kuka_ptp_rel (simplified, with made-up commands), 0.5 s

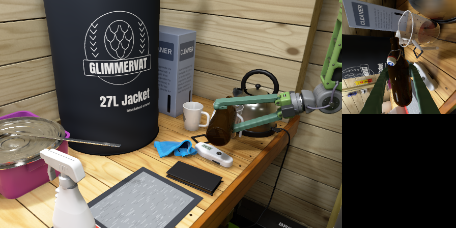R joints 52 55 121 104 69 88, 613 -225 146, 87 36 -35, -28 -24 -93, 75. Torso joints 99. Camera 212 603 584, 54 -72 -43, -79 -61 3

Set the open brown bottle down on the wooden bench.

PTP_REL {A1 -1.47, A2 0.55, A3 4.65, A4 9.98, A5 2.18, A6 -24.28}
GRIP(56.4)
